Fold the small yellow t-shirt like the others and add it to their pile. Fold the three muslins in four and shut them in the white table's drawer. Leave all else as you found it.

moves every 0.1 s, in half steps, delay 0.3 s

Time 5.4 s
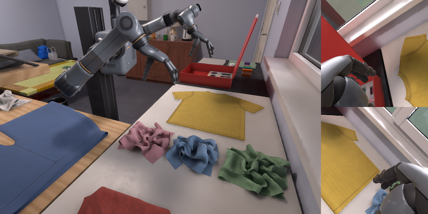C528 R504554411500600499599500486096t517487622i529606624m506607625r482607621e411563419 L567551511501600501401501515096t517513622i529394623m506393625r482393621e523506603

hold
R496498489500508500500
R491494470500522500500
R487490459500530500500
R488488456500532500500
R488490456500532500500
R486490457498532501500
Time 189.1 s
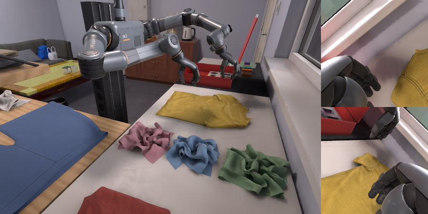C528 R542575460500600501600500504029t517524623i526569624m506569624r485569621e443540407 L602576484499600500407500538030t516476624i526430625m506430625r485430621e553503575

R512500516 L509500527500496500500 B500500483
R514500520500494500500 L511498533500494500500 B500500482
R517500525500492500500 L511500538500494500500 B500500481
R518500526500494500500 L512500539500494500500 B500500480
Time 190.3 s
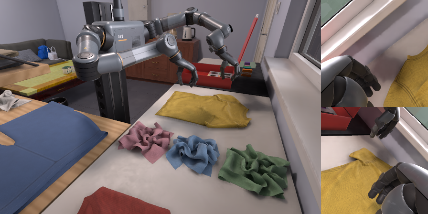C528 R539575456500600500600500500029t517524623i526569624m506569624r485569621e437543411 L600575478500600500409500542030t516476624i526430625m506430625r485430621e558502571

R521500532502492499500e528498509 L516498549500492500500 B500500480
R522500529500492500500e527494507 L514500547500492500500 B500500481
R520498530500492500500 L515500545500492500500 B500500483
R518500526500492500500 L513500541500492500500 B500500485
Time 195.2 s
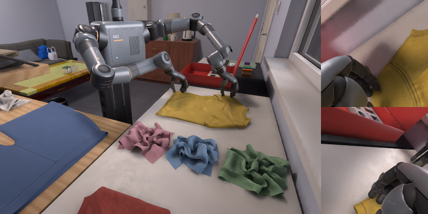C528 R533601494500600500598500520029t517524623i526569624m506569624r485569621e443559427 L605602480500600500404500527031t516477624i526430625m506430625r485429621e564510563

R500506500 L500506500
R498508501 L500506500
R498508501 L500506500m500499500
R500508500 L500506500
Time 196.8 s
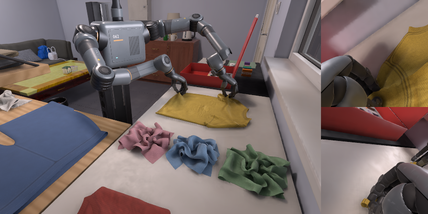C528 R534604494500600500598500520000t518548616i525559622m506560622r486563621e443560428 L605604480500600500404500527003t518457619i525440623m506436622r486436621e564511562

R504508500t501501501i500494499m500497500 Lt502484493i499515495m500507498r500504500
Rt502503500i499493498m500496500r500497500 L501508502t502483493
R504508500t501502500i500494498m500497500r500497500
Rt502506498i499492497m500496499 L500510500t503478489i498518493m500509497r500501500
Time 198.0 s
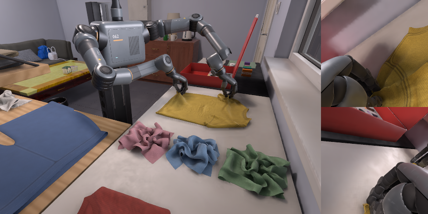C528 R536604495500600499598500520000t517549618i524555623m506557623r487554621e445560429 L605604480500600500404500527001t518457620i525440625m506440624r487444621e564511562

Rm500490496
Lt503473486m500511496
Li498522490
Lr500501500
Li498523490
Lt504472485
Lm500511495
hold
R501502497503500501500 L499502498503500501500
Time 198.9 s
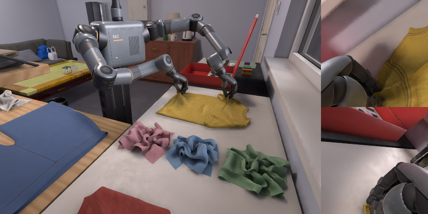C528 R536604495500600499598500520000t517549618i524555623m506557623r487552621e445560429 L605604480500600499404500527000t518457621i525440625m506441624r487447621e564511562

R500492493506500499500 L498488492506500499500
R499482491508502498500 L496474489508502498500
R498476492508502498500 L493464485508502498500r500501500
R496474493508500498500 L492460484508502498500
R496476493506500499500 L493462485508502498500
R497478490508500498500 L491468482508502498500
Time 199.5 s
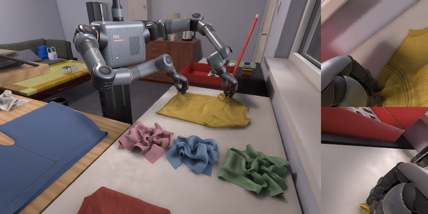C528 R536602494502600504598498519000t517549618i524555623m506557623r487552621e443560427 L605600478501600504404500528000t518457621i525440625m506442624r487447621e564509560

R496484486510502497500 L487474471510502497500
R493490481511502496500 L485478463511502496500
R491490477511502496500 L481480457511504496500
R492490479510502497500 L480482459511504496500
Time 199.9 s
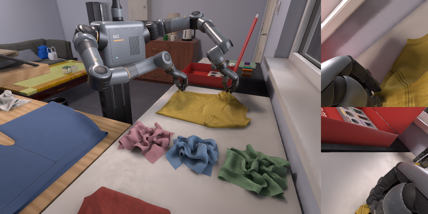C528 R536597492504599510598495519000t517549618i524555623m506557623r487552621e439559425 L603592474503599510404500529000t518457621i525440625m506442624r487448621e563507556

R491490482510502497500 L481482460511504496500
R491490482511502496500 L483480461510504497500
R493490481511502496500 L482480462510504497500
R492494479511504496500 L480488459511502496500
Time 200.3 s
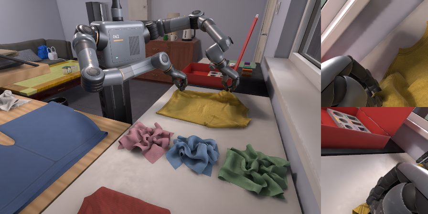C528 R534594488507598517598490517000t517549618i524555623m506557624r487552621e432560423 L599588465507598518405501532000t518457621i525440625m506442624r487448621e563506546

R490502476512504497500 L480506456511502496500
R489508474514504496500 L479516454513504494500
R489510474516504495500 L479518454513504494500
R490508476516504495500 L478518452511504496500
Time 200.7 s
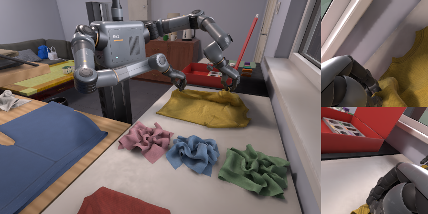C528 R532593484511596526598485513000t517549618i524555623m506557624r487552621e425561421 L595585457510596526406501534000t518457621i525440625m506442624r487448621e560507535

R490508476514504496500 L479518454511504496500
R489510478514504496500 L483520461511502496500
R492510484512504497500 L487522471510502497500
R494510487510504497500 L490524476506504499500
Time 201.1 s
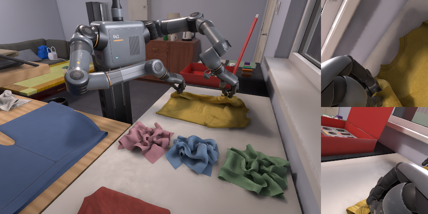C528 R530594478515592536598481508000t517549618i524555623m506557624r487552621e416562420 L590588447515593535407501536000t518457621i525440625m506442624r487448621e555511521

R494510487510504497500 L490526480503504498500
R494512487511502498500 L490526480503502498500
R496510489511502498500 L489526478506502499500
R495508491508502498500 L492520484
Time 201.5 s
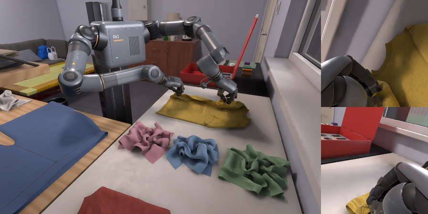C528 R528596475519588543597477504000t517549618i524555623m506557624r487552621e411563421 L588593440517590541408500538000t518457621i525440625m506442624r487448621e551516512

R497504495 L496508493502502499500
L500500500
hold
hold
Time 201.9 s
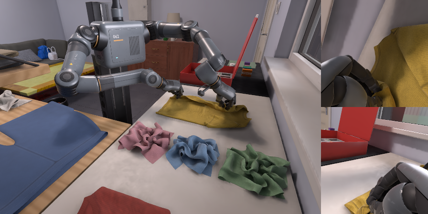C528 R527598473521585549597476501000t517549618i524555623m506557624r487552621e408563421 L586598437518588544408500539000t518457621i525440625m506442624r487448621e547520508

hold
hold
R494500494 L502502503
R487502487503502501500 L503504505
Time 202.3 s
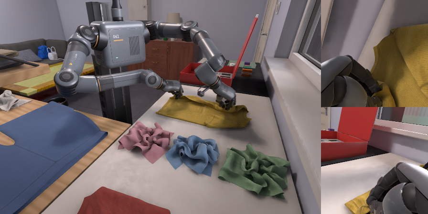C528 R527598473521585549597476501000t517549618i524555623m506557624r487552621e408563421 L586598437519588544408500540000t518457621i525440625m506442624r487448621e547520508

R484504484 L505504504503500501500
R484502484502502499500 L505504504
R484502484503502501500 L504504507502500499500
R485502483503502501500t505520489 L504504507
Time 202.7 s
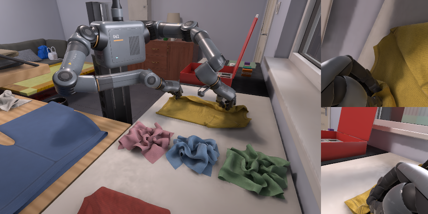C528 R526599471521584550597476500000t517549618i524555623m506557624r487552621e405562420 L587599437519588544408500540000t518457621i525440625m506442624r487448621e548520508

R485502483503502501500 L506504506502502499500
R485502483503502501500 L506504506
R489502490 L502502503502500499500
R496500498
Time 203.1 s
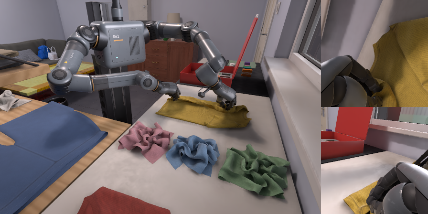C528 R522599467522583551597476498000t516550618i524555623m506557624r487552621e401560419 L588599439519587545408500540000t518457621i525440625m506442624r487448621e548521508

hold
hold
hold
hold
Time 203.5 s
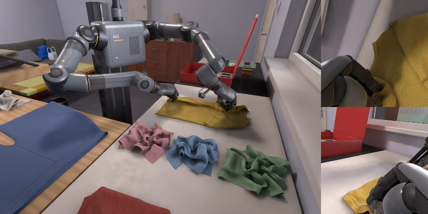C528 R520599466522583551597476497000t516550618i524555623m506557624r487552621e400559419 L588600439520587546408500540000t518457621i525440625m506442624r487448621e548521508

Rt503513494i499487495m500492497r500501500 Lt502480491i498519493m500508497r500498500
Rt501496501i500497499m500498499r500505500 Lt500496499i499508497m500502499r499494500
Rt500485505i500504501m500503501r499508500 Lt499508502i500500499m500498500r499492500
Rt500483505i500505500 L499500498t499509502i500499499
Rt500485504m500504500 Lt499509502m500498500
Rt500494501m500502500 L500500500m500499500
Rt500499500 Lt500501500r500499500
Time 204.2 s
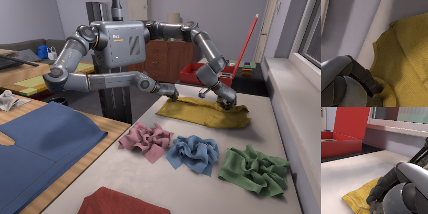C528 R520599466522583551597476497000t516542621i524557624m506558624r486558621e400559419 L588600439520587546408500540004t517462622i525441624m506441624r486442621e548521508

Rt500498500i500503501m500502500r500503500 Lt500502500i500497500m500498500r500497500
hold
Rt500497500i500503500m500503500r500503500 Li500497500m500497500r500497500
R502500499t500497500i500503500m500503500r500503500 L499498498t500503500i500497500m500496500r500497500
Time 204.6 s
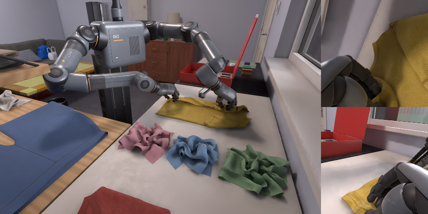C528 R520599466522583551597476497012t517532623i525561624m506561624r486561621e400559419 L588600439520587546408500540012t517468624i525439624m506439624r486439621e548521508

Rm500503500 Lm500497500r500497500
hold
R500498500 L499500498
R498494497498502501500 L497496490498500501500
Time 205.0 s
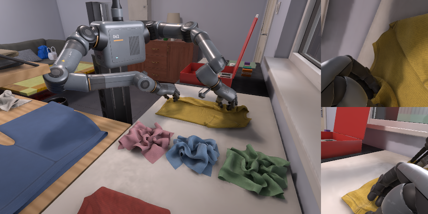C528 R521599466522583551597476497019t516529624i525565625m506565624r486565621e400559419 L588600439520587546408500540019t517471624i525435624m506435624r486435621e548521508

R496488493495504503500 L492492484497500502500
R496486493493504504500 L490490480496500500500
R496486493493504504500 L490488480496500500500
R498486492494504506500 L490488480495500503500
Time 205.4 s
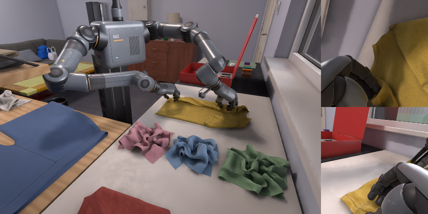C528 R520598465522584550597477496020t516529624i525565625m506566624r486565621e399558419 L587599437519587545409499540020t517472624i525435624m506434624r486434621e547521507

R498486492496504505500 L490490480495500503500
R496484493495504503500 L492490479496500500500
R495484491493504504500t500498500i500501500m500501500r500502500 L492490479496500500500t500501500i500499500m500499500r500499500
R493482485489508509500 L491484485490500503500
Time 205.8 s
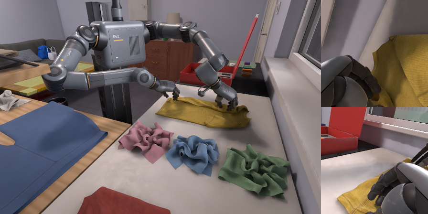C528 R520595463520587545598480494020t516529624i525565625m506566624r486565621e399557418 L585597432518589542408500540021t517472624i525435624m506434624r486434621e545521505

R492478479487512513500t500498500i500502500m500502500r500503500 L489478490487500506500t500502500i500498500m500499500r500499500
R493476476485514514500t500498500i500502500m500502500 L489474493485500507500m500499500r500499500
R493476476484514512500t500498500i500503500m500502500r500502499 L489476493484500508500t500502500i500498500m500498500r500498500
R492476475484514512500t500497500m500502500 L488476491484500508500
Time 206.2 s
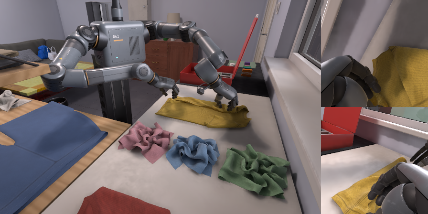C528 R518591459517591537598486489023t516527623i525566625m506567624r486567621e399555417 L583593428516592536408500540022t516473624i525434624m506434624r486433621e545519506

R490478476484512512500r500501500e512474488 L490478492485500507500m500499500r500499500
R493488485491508508500e508478490 L494486494
R500496496r500501500e504490495
Re502500499
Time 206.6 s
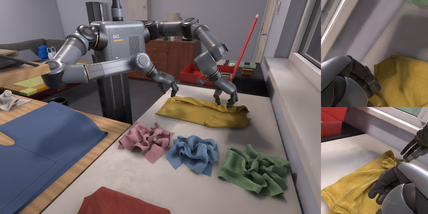C528 R516586453512596525598493480028t516524623i526569625m506569624r485569621e401550415 L580588426511596524409500541026t516474624i525432624m506432624r486432621e549515510

hold
R497500499498500501500 L498498501498500501500
R494502490495512503500 L494496501495504503500
R492504479492524507500 L490492499490508506500
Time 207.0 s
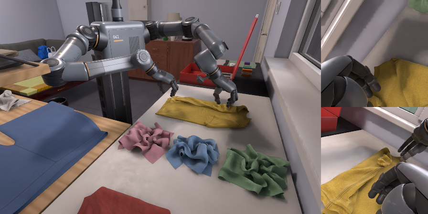C528 R516585453511597523597494478029t516524623i526569625m506569624r485570621e402549414 L580588426511597524409500540026t516474624i525432624m506432624r485432621e549515510

R490504476490528511500 L487490498488508507500
R489504474489528509500 L486490499488508507500
R489506474489528509500 L487490498488508507500
R488506472490528511500 L487490498488508507500
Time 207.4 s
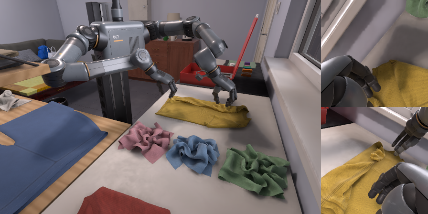C528 R514586448509598517593497465029t516524623i526569625m506569624r485570621e402550415 L578586425508598517410500545026t516474624i525432624m506432624r486432621e552514514

R490504471489528509500 L487490498488508507500
R491504473487528510500 L487492498488510507500
R492504475488528512500 L487492498488510507500
R492504475489526509500 L488492500490508506500
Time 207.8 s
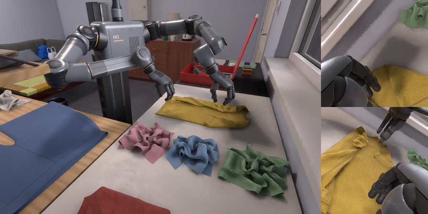C528 R511587442505600508584500445029t516524623i526569625m506569624r485570621e405551415 L575584424504600508414499550026t516474624i525432624m506432624r486432621e555512520

R493504485493516504500 L491494501493504504500
R497502495
hold
hold
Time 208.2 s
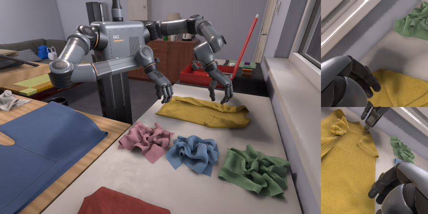C528 R509588437500600500572500431029t516524623i526569625m506569624r485570621e409552415 L572583424500600500417500555026t516474624i525432624m506432624r486432621e557512524

L499500498
L497502499499500503500
L490506499497498507500e500498500
L478512499494496513500e502502503
L466516495492494521500e504512507
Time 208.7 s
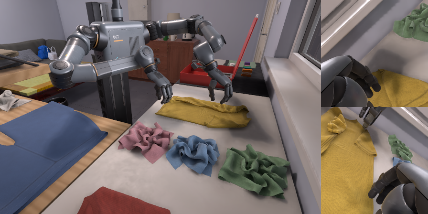C528 R509588437500600500572500431029t516524623i526569625m506569624r485570621e409552415 L572583424499600500417499555026t516474624i525432624m506432624r486432621e557512524

L456520494488492531500e507520508
L445522491485488537500e507520512
L436520490483484545500e507522512
L430516488481480554500e508528514
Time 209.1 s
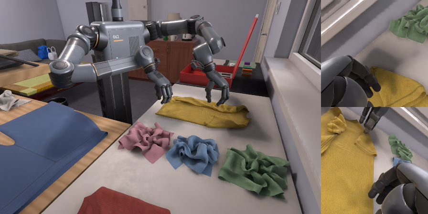C528 R509588437500600500572500431029t516524623i526569625m506569624r485570621e409551415 L566586423487599494415491553026t516474624i525432624m506432624r485432621e558514525

L428508485480476559500e510534520
L429498482479470566500e511538522
L435488481479464573500e509540523
L445476479479456578500e509544530
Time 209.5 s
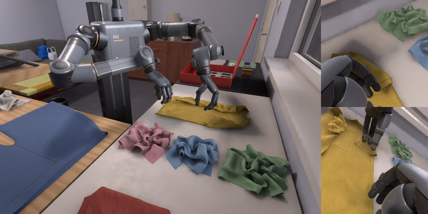C528 R509588437500600500572500431029t516524623i526569625m506569624r485570621e409551415 L550590420454586478416467544026t516474624i525432624m506432624r486432621e560520528

L462464476480450582500e508544533
L480454475481448584500e505546532
L498438473481448584500e504540530
L517420471480450582500e503530528
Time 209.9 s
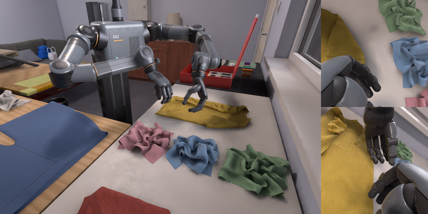C528 R509588437500600500572500431029t516524623i526569625m506569624r485570621e409551415 L536585414427546448435430530026t516474624i525432624m506432624r486432621e562529534

L534408470477452579500e502526522
L546396472476454573500e501522521
L558396477478454569500e500516516
L571406483480454568500e501510513
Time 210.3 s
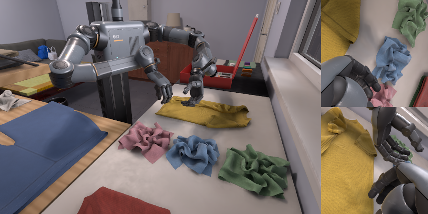C528 R509588437500600500572500431029t516524623i526569625m506569624r485570621e409551415 L537568407442492419479405525026t516474624i525432624m506432624r486432621e562536540

L582424493485454568500
L586450504494454567500
L583472511499456568500
L576494517504458568500e500510512
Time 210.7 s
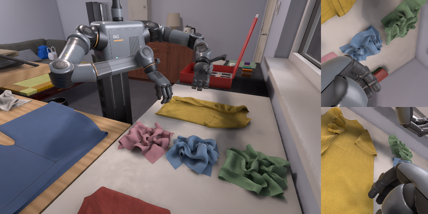C528 R509588437500600500572500431029t516524623i526569625m506569624r485570621e409551415 L553545402487459410518410539026t516474624i525432624m506432624r486432621e563538543

L566518524511462565500e499514514
L555538530517466567500e499512514
L548552537520466572500e499512514
L546566545523464577500e500510519
